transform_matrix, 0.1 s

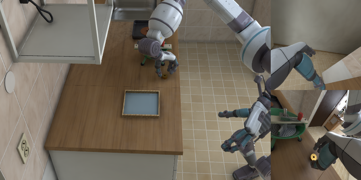R 558 -390 42, 0 -1 -100, -100 -9 0, 44, tips 21 26 153, 34 90 154, 9 90 154. L 621 199 219, 67 -46 -59, -45 -88 17, 119, tips 21 14 152, 30 -130 154, 6 -130 154. Base. Camera 1248 831 1216, -28 -67 -68, -91 41 -3
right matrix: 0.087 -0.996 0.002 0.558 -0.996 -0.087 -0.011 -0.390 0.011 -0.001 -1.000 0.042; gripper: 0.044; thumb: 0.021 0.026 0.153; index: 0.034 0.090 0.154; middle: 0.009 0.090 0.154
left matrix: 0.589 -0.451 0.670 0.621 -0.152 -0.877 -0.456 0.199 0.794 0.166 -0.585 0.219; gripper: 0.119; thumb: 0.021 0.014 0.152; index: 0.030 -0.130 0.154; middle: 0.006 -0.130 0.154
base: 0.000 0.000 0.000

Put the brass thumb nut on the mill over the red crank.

right matrix: 0.086 -0.996 0.003 0.560 -0.996 -0.086 -0.010 -0.392 0.011 -0.002 -1.000 0.027; gripper: 0.035; thumb: 0.021 0.029 0.153; index: 0.034 0.085 0.154; middle: 0.009 0.085 0.154
left matrix: 0.589 -0.451 0.670 0.622 -0.153 -0.877 -0.456 0.199 0.793 0.166 -0.585 0.219
